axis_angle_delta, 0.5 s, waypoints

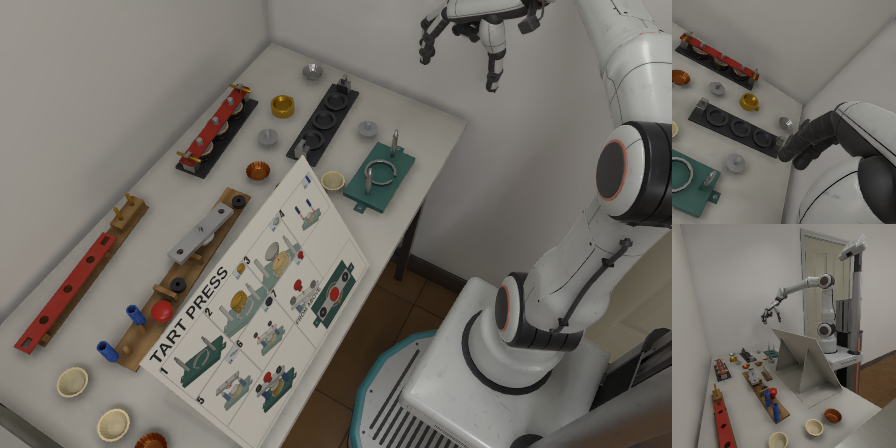R 396 -341 272, 0 0 -100, 100 -4 0, 120, tips 21 -5 177, 33 134 178, 9 138 178, -14 57 94, -30 55 85. Base. Camera 152 467 973, 29 -45 -84, -83 -56 2

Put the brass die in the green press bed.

position: 10.8 2.5 -4.3; rotation: -0.03 -0.04 -1.00 11.0; gripper: 8.0; thumb: 0.0 2.0 0.0; index: 0.0 -2.2 0.0; middle: 0.0 -2.4 0.0; little: 0.0 0.0 0.0
base: 0.0 0.0 0.0
